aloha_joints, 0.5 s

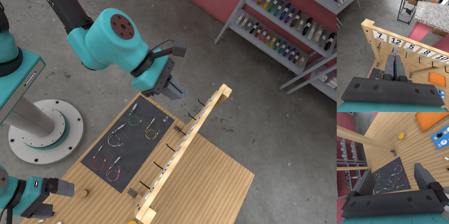R joints -3 19 119 56 -16 153, 595 -262 253, 77 4 -64, -40 -75 -53, 94. L joints -21 31 91 -87 24 -101, 791 81 493, 86 -6 -50, -7 -100 0, 3. Camera 764 -145 897, 6 39 -92, 93 32 20
[-0.362, 0.541, 1.580, -1.523, 0.427, -1.768, 0.04, -0.060, 0.339, 2.069, 0.977, -0.273, 2.675, 1.00]

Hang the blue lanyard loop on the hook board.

[-0.361, 0.570, 1.548, -1.282, 0.414, -1.985, 0.00, -0.060, 0.339, 2.069, 0.977, -0.273, 2.675, 1.00]
